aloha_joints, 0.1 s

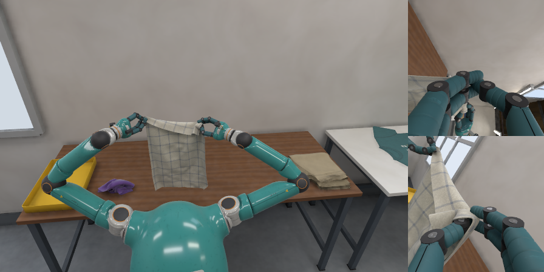R joints 124 113 -36 131 106 -28 83, 418 -139 1269, 66 75 6, 56 -54 63, 0, tips 0 -5 145, 12 0 146, -12 1 147. L joints 137 95 -31 124 -87 60 45, 416 131 1308, 76 -64 -4, 3 -3 100, 0, tips 0 1 143, 12 2 144, -12 1 145. Torso joints 296. Base. Camera -694 -25 1877, 85 -10 -52, -11 -99 0
[2.394, 1.659, -0.540, 2.157, -1.521, 1.050, 0.792, 0.00, 0.000, 0.001, 0.143, 0.012, 0.002, 0.144, -0.012, 0.001, 0.145, 2.172, 1.972, -0.632, 2.278, 1.846, -0.486, 1.451, 0.00, 0.000, -0.005, 0.145, 0.012, 0.000, 0.146, -0.012, 0.001, 0.147, 0.296, 0.000, 0.000, 0.000]

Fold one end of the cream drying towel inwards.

[2.394, 1.658, -0.538, 2.153, -1.515, 1.049, 0.786, 0.00, 0.000, -0.019, 0.130, 0.012, 0.015, 0.135, -0.012, 0.017, 0.136, 2.172, 1.974, -0.632, 2.280, 1.848, -0.483, 1.451, 0.00, 0.000, 0.019, 0.129, 0.012, -0.019, 0.134, -0.012, -0.020, 0.135, 0.296, 0.000, 0.000, 0.000]
